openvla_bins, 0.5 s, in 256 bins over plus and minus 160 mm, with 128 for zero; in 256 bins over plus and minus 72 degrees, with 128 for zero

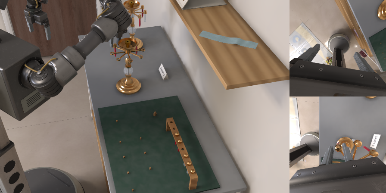R -158 -279 1858, -11 63 77, 84 -36 41, 30. L -515 -311 1732, -1 74 68, 82 39 -41, 110. Base. Camera 1312, 1 -74 -68

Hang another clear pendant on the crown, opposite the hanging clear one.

133 103 96 128 128 128 68 128 128 128 128 128 128 255 128 128 128
